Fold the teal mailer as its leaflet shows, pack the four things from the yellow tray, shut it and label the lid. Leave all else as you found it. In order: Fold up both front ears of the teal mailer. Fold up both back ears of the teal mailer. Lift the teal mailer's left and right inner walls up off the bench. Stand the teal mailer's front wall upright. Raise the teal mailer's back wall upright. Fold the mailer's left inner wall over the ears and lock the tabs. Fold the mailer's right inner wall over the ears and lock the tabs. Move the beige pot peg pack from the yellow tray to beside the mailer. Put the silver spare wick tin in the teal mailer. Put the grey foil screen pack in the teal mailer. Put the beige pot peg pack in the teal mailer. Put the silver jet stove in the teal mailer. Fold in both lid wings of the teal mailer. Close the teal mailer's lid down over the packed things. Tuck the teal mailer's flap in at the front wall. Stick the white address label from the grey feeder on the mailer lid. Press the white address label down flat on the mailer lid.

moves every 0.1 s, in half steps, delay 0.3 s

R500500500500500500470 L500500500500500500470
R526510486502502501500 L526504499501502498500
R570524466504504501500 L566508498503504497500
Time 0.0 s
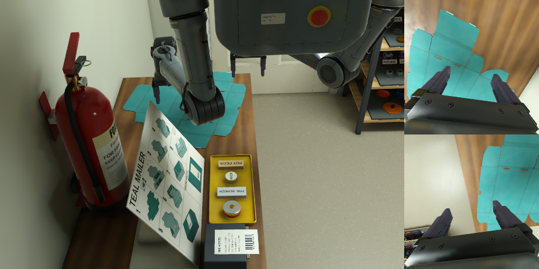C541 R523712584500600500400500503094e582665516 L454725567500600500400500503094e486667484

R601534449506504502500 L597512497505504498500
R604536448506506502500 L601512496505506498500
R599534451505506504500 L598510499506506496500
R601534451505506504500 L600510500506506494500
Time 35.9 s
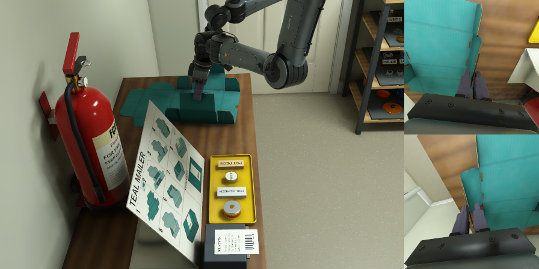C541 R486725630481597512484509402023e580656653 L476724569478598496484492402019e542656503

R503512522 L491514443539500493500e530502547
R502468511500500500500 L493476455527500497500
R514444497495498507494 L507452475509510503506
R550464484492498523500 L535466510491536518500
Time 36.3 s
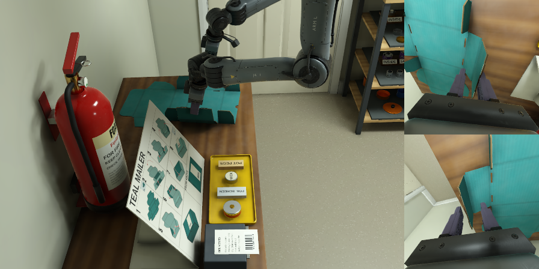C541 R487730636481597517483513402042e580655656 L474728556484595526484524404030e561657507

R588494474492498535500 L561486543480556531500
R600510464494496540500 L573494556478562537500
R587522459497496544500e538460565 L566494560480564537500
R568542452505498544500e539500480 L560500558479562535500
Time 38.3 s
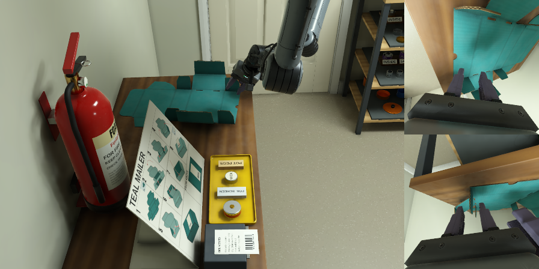C541 R519738616425564518484509402036e604651655 L509733593456584532415450514036e539653494

R443544509
R459534508
R478518507
hold
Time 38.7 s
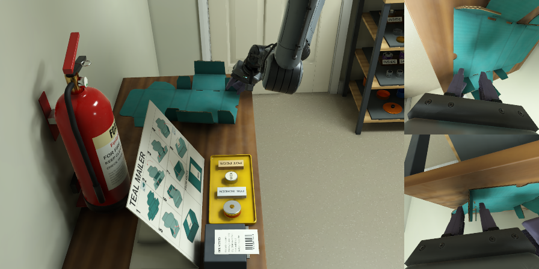C541 R511744617425564518484509402036e599653652 L509733593456584532415450514036e539653494

hold
R503500499500500500464
hold
R500500500
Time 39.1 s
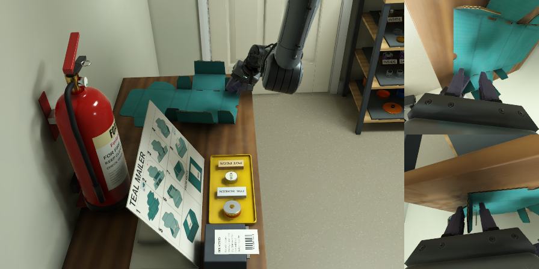C541 R506748619425564518484509402036e594655650 L509733593456584532415450514036e539653494

hold
hold
hold
hold
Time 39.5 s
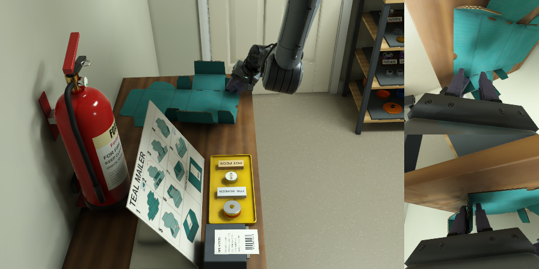C541 R507748619425564518484509402014e594655650 L509733593456584532415450514036e539653494

hold
R497498501498500487500
R494496500496500471500
R489494502492500457500e486494538
R487494502490500445500e477496534 L499500502
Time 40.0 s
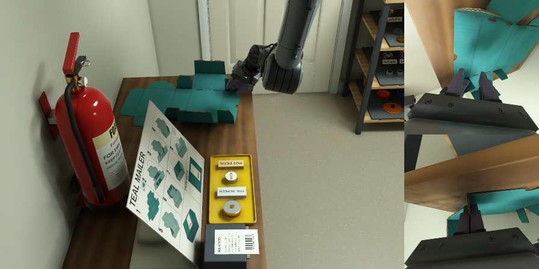C541 R507748619425564518484509402006e594655650 L509733593456584532415450514036e539653494

R487494502489500436500 L499502508
R484496503490500433500 L499504515
R483498505489500430500 L500504517
R485500505488500432500 L498504516
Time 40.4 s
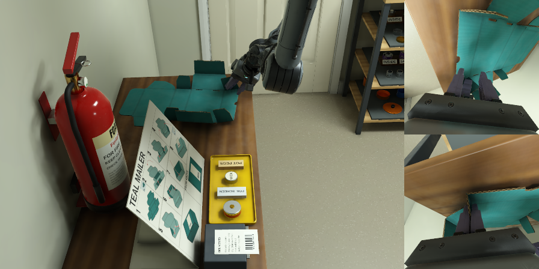C541 R504746619448584514486508401006e592654657 L509733593456584532415450514036e539653494

R490502503491502442500 L498504516
R494504498495502456500 L498506516
R499504497496500471500 L490524511
R501502498497500484500 L479538505
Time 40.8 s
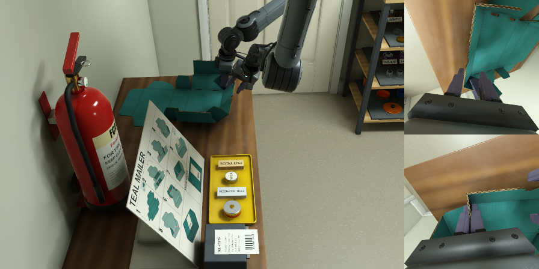C541 R501745620494600506491506401006e583657645 L509734597456584532415450514036e539654497

L479538505
L484530503500500500464
L493516502
L498506499
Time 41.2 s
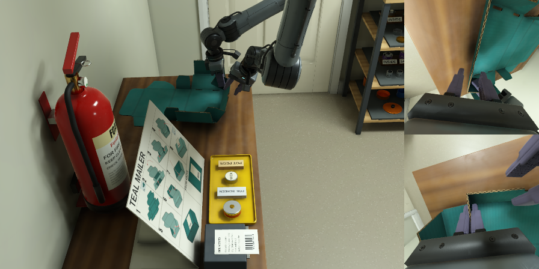C541 R499745620517599503492505400006e572657635 L506739599456584532415450514036e539655502

hold
hold
hold
hold
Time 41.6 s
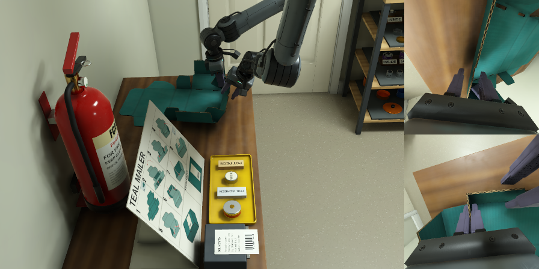C541 R500745620517598503491505400006e572657635 L504743600456584532415450514036e539655504

hold
hold
hold
R500502500501500498530
hold
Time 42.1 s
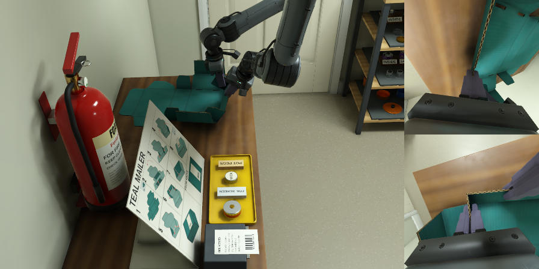C541 R500745620517598503491504400006e572657635 L504743600455584532415449514003e539655504

hold
hold
hold
hold
hold
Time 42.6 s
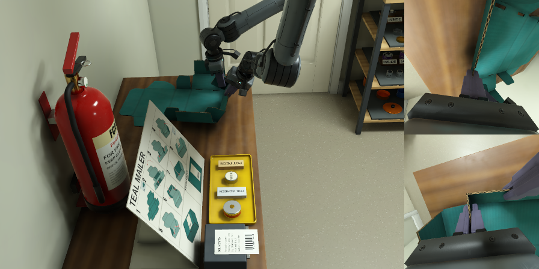C541 R500746620517598503492505400015e572657635 L504743600455584532415449514002e539655504

hold
R496476499
R488434498
R472414501496488505528
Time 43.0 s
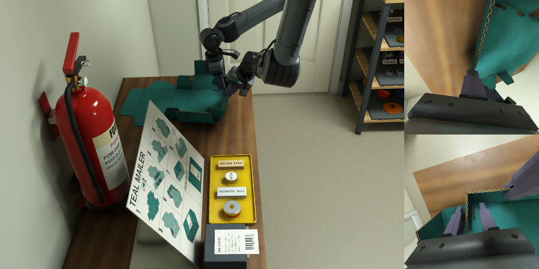C541 R500746620518598503491505400036e572657635 L504743600455584532415449514002e539655504

R452426504492466516500
R438448507487448523500
R433466510486438527500
R431478509485434529540 L498500499498500493500
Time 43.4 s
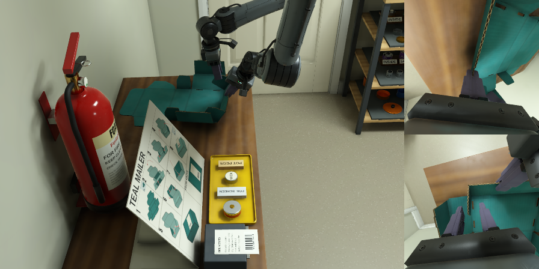C541 R495732620514599502498502400036e574657634 L504743600455584532415449514002e539655504

R433486510486432527526 L496498501497500484500
R435496510491430520500 L490498503496500475500
R440510512496428511500 L488496504495500466500
R445520518500428506500 L486496503494500464500
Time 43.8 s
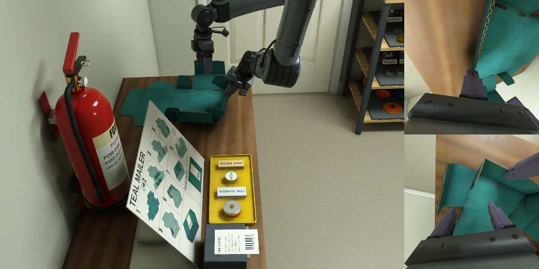C541 R480725622495600494545497411079e572657634 L504743600458585531413452514003e539655504

R446524519501426503500 L485498501494500464500
R452540515502430501500 L487498502494500464500
R457558514502440501500 L489500500495500466500
R474574512503460499500 L494502500495500473500
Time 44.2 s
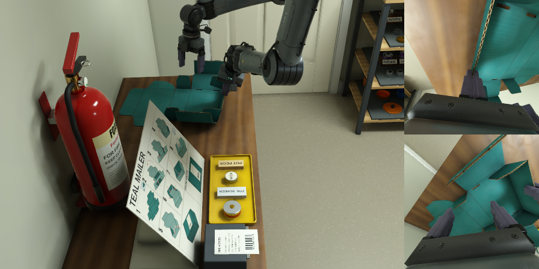C541 R467728624492599486585500448084e558655638 L501742600479594528405474516003e541656505

R492582505502482501500 L496502501497500480500
R510566502 L500502500498500489500
R522532499 L502502501
R525508496 L502502501499500497500
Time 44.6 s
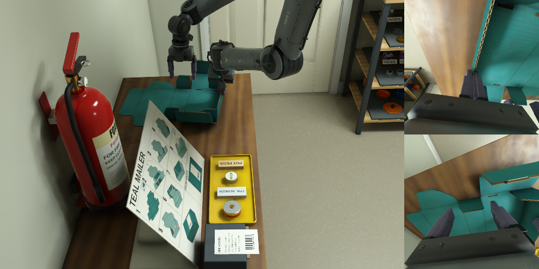C541 R459741627498599486599500484084e538646646 L498741600500597525401496516003e542656516

R521502495
R517498495
R517492495 L499502502500498500500
R520484497
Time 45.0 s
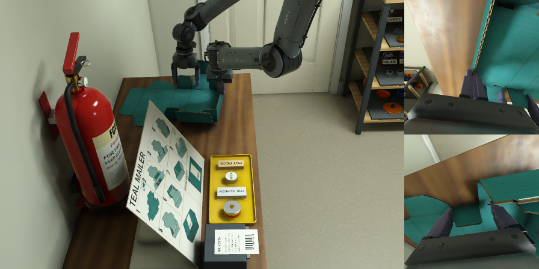C541 R462747627497599486599501484084e537646646 L498741600504597524401500517003e541656518

R524478498
R531476496
R536478494
R538482495499500496477
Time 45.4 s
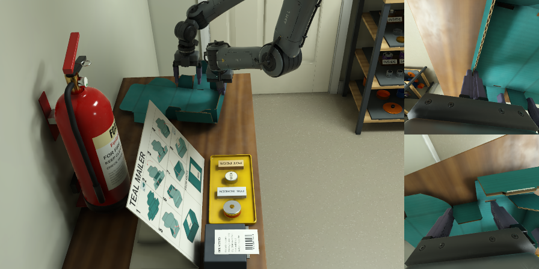C541 R464744626496599486599502484084e541648647 L499741600505597524402501518002e541656519

R534486495
R536492494
R543498492
R555506490500500494500
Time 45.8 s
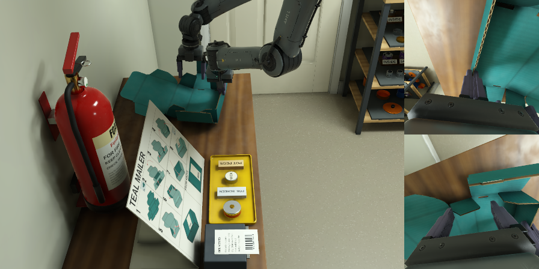C541 R469739626495599486599502484085e549651648 L499741600505597524402501518003e541656519

R557516491
R550522490e531510490
R547524494
R543524494
